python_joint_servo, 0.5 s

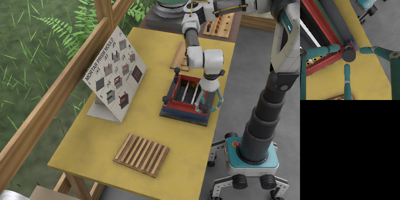R joints 74 10 -86 103 -106 95 168, 351 116 101, 1 0 -100, -23 97 0, 51, tips 0 -32 199, 21 20 199, -32 10 200. Torso joints 448. Base. Camera 536 1019 1166, 5 -67 -74, -100 -3 -4
arm.servo_j([1.294, 0.176, -1.501, 1.796, -1.847, 1.652, 2.939])
arm.gripper.move(0.051)
arm.move_thumb(0.000, -0.032, 0.199)
arm.move_index(0.021, 0.020, 0.199)
arm.move_middle(-0.032, 0.010, 0.200)
torso.move(0.448)
base.move(0.000, 0.000, 0.000)

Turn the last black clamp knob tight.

arm.servo_j([1.293, 0.178, -1.501, 1.793, -1.846, 1.650, 2.931])
arm.gripper.move(0.044)
arm.move_thumb(0.000, -0.028, 0.199)
arm.move_index(0.024, 0.014, 0.200)
arm.move_middle(-0.026, 0.015, 0.200)
